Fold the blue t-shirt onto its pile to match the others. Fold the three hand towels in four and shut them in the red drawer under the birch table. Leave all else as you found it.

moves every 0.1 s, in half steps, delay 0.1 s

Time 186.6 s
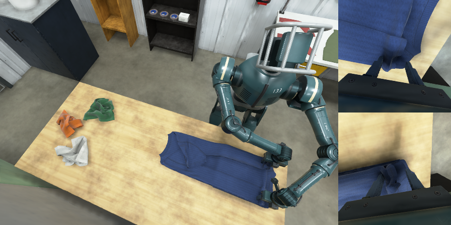C562 R646771300510599497593489466062e576704338 L628771249498600493594500465062e686702299

R504500499498500498500
hold
hold
R500492500 L500490500
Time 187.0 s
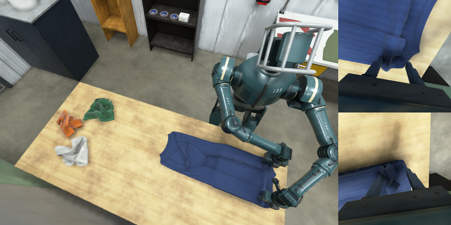C562 R647770300511599495593488466062e576704338 L628771249497600493594500465063e687702299

R500480500 L500478500
R498468500 L498464500
R494458501 L494454501
R490454501502502500500 L492450501
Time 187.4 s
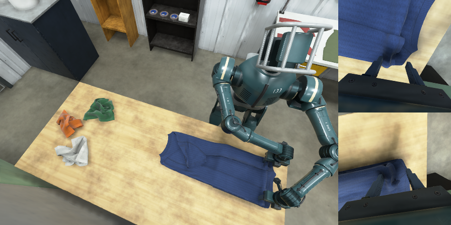C562 R647766300511599495593488466062e575702337 L628766249498600493594500465062e688701299

R486456504502502500497 L490454503502500500497
R482462505502500502500 L485460506e493476497
R475468508501500506500 L479466509500500500495
R467470511503500506500 L471470512
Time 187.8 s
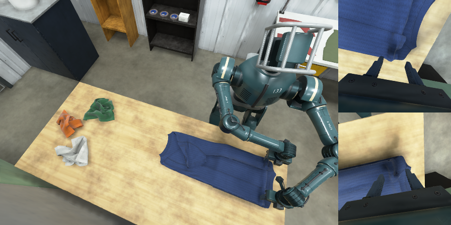C562 R643757301511599496593489465059e571697336 L626757250497600494594500465057e687696298

R460472514503500506496 L465472513
R450476515503500506500 L458474516
R444478520503500508500 L452478519500500498495
R437482523503500508500 L445482524
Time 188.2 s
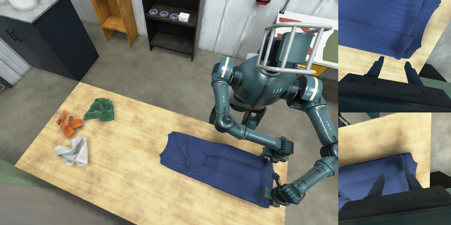C562 R634751304506600498593493465055e564693336 L618751253498600494594500465053e683693297

R431486524503500506496 L441484525500500500500
R430490522503500506500 L443488524
R438492521 L447494522e460494502
R452496517503500504500e459500512 L458498518e466494501
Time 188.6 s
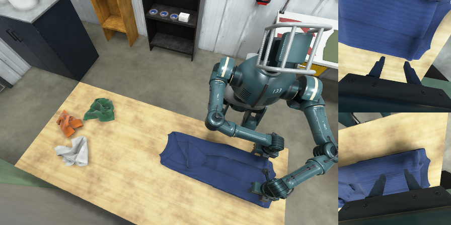C562 R620748309502600499594498465051e551690338 L606748258498600494594500465052e674692297

R465498513 L470498514500500500497e476494501
R483502507 L485500506500500500497
R494500501 L496500501
hold
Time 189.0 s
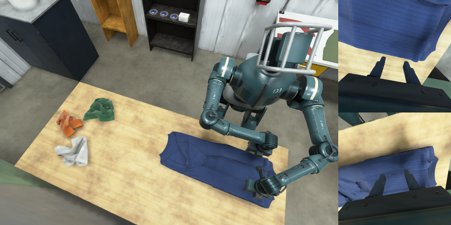C562 R614748311501600500594499465051e544691340 L600748260498600493594499465049e669691297

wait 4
B500497500
B500493500
B500489500
B500486500
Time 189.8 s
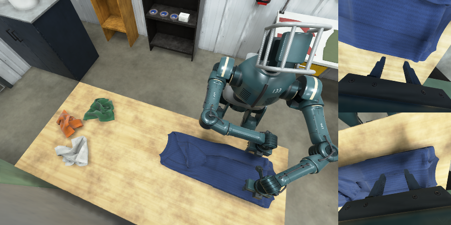C562 R613748312501600500594499465051e543690340 L599748261498600493594500465049e667691298

B500482500
B500479500
B500476500
B500473501
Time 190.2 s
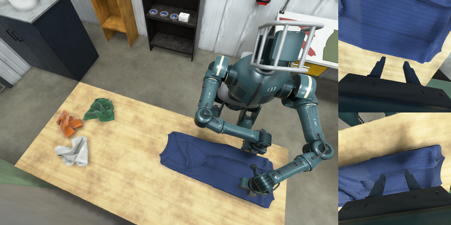C562 R606748314501600500594499465051e536690343 L593748263498600493594500465049e661691300

B500470501
B500468500
B500466500
B500464500
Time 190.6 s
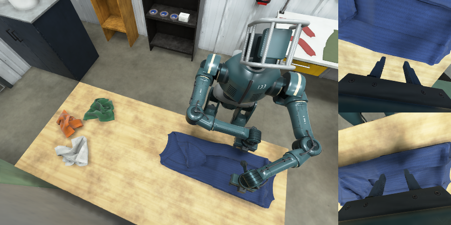C562 R595748318501600500594499465051e525690347 L581748267498600493594500465049e649691304

B499463500
B499462500
B500460501
B500459501
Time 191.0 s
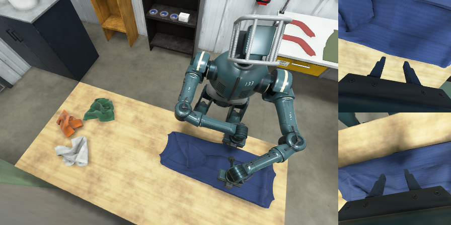C562 R580748324501600500594499465051e510691352 L567748273498600493594500465049e635691310

L498500500 B500460500
B500461500
B500461500
B500462500
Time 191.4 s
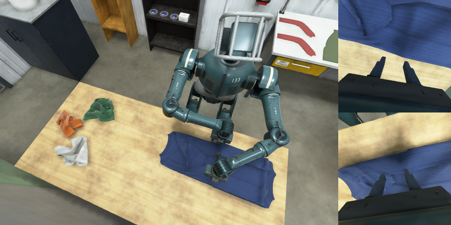C562 R564747330501600500594499465051e494690358 L551747279498600493594500465049e619691316

B500463500
B500465501
B500466501
B500469500
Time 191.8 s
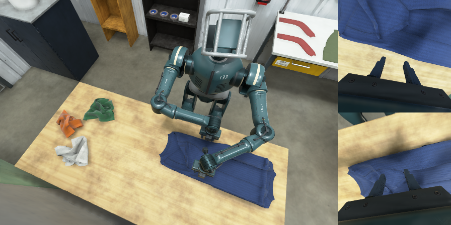C562 R549748335501600500594499465051e479690363 L536747284498600493594500466049e604691321

B500471500
B500474500
B500477500
B499480500
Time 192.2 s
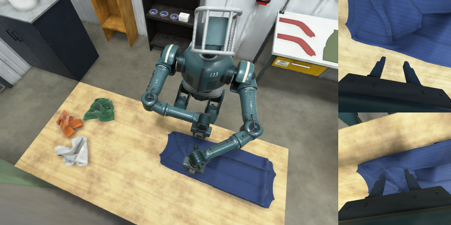C562 R537748339501600500594499465051e468691367 L524747288498600493594500466049e592691325

B499483500
B500487500
B500490500
B500494501
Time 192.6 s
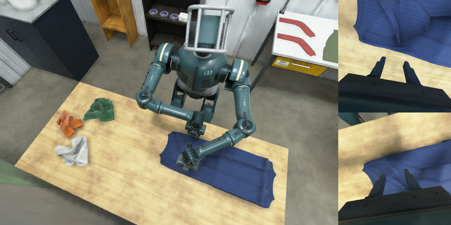C562 R530747342501600500594499465051e461691370 L517747291498600493594499466049e585691328

hold
hold
hold
hold
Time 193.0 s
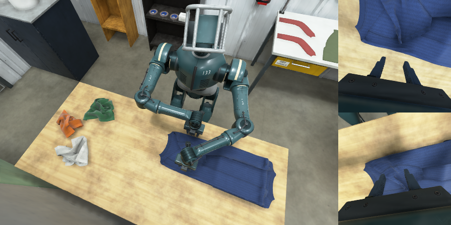C562 R529748342501600500594499466051e459690370 L516747291498600493594500466049e584691329

hold
R490502503 L491502505
R481506509500500500497 L479506509
R467510513 L464510517498500500500
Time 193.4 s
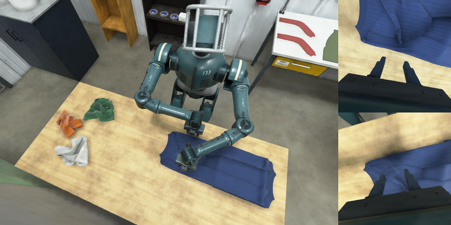C562 R529748343501600500594499466051e459691371 L516748292498600493594500466049e584691329

R458514516 L454514520496500501497
R450520519 L447522523
R448526521500500500497 L443528526496500503500
R450532519 L445532526
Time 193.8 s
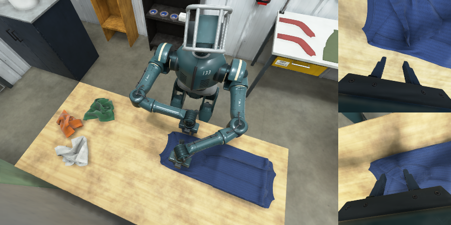C562 R520751346501600500594499466048e451692374 L506751296498600492594499466046e576693330

R454536518 L450534521496500503496
R460538518 L456538518496502503500
R464540515500500502496 L458540518
R469540512 L466542517496500501500e470516514
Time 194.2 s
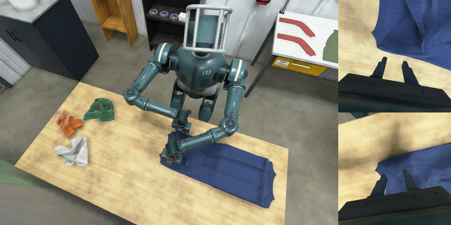C562 R511758350501600499594499465045e442695379 L495758300496599489594500465042e568697332

R471542510 L469542512e474514516
R477548511 L475546509498500502500e474520514
R481550511 L479550509
R487550506 L485552508
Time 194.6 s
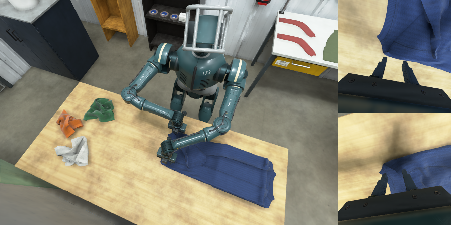C562 R505767352500600500594500465041e437700383 L489767303496599487594500465042e561701336

R489548506 L489550508
R492538503 L492538503498500500500
R496528503 L496526501
R500514500 L498512500
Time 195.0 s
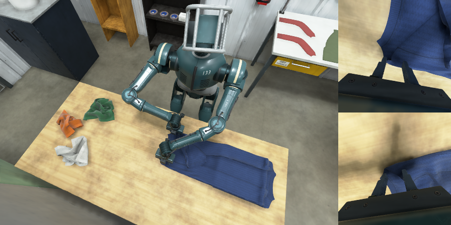C562 R502777353500600500594500465041e436704384 L486777304495599487594500465042e557707339

hold
L500500500
hold
hold
R500502500 L500502500
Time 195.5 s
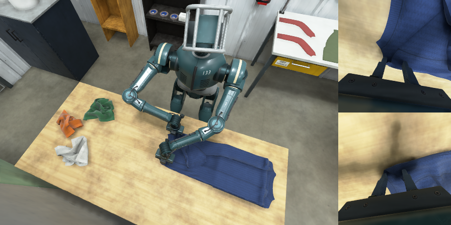C562 R502779353500600500594500465041e437705385 L486779304495599487594500465042e557708339

R500504500 L500506500
R500506500 L498506500
R500506500 L498506500
R500506500 L500506500
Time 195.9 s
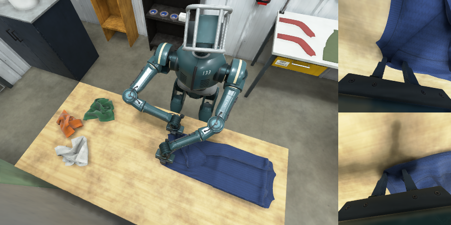C562 R502780353500600500594500465041e437706385 L486780304495599487594500465042e556708339

R500506500 L502508500500500500497
R500508500 L502508500
R500508500 L500506500
R500506500 L500506500
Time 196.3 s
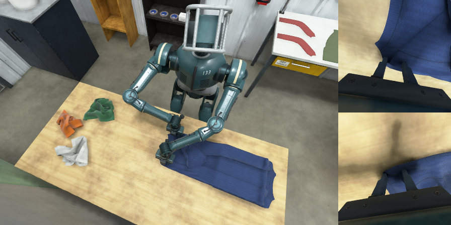C562 R502781353500600500594500465041e437706385 L486781304495599487594500465039e556709340

R500506500 L500506500
L500508500
L500508500
R498506500 L500508500
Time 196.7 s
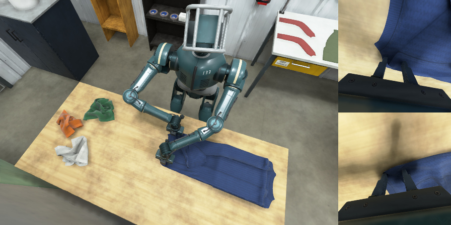C562 R502782353500600499594500465041e437707385 L486782304495599487594500465039e556710340

hold
hold
R500506500502500500492 L500506500502500500494
hold
hold
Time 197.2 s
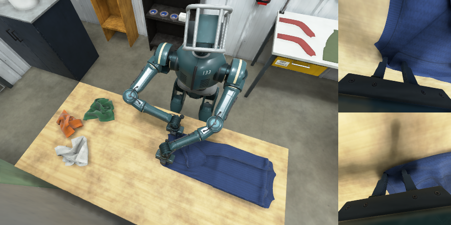C562 R502782353500600499594499465035e437707385 L486783304496599487594499465034e555710340

L498508500
R496506503500500502494 L498506500500500502493
hold
hold
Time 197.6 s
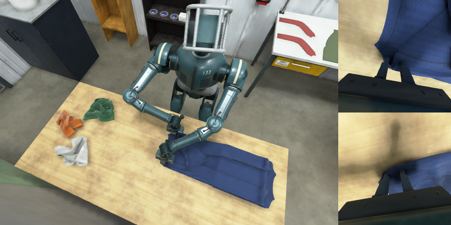C562 R502782353501600499594499465028e437707385 L486783304496599487594499465027e555710341

hold
R496508501502502502493 L498508502500500500494
hold
R496506503502500502493 L498506502502500500492
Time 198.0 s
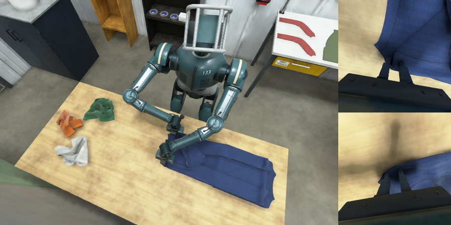C562 R502782353500600499594499465022e437707385 L486783304496599486594499465022e555710340

hold
R496508503502500502492 L496506503500500502492
R496506501500500500492 L496506503500500502492
hold
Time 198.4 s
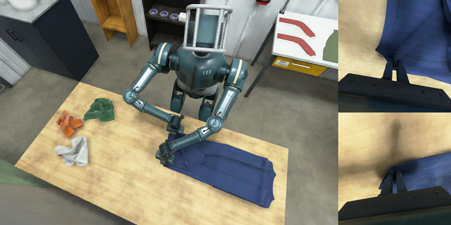C562 R502782353500600500594500465008e437707385 L486782304496599486594499465007e555710340

hold
R498508500502500502500
hold
R498506502
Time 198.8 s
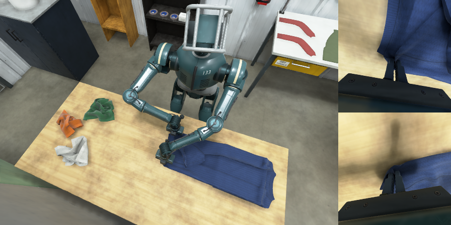C562 R502782353500600499594499465007e437707385 L486782304496599486594499465006e555710340

hold
hold
hold
hold
hold
hold
R498508500
hold
hold
R498506500
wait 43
R498500500 L500500500
R500490500 L502490500502500500500
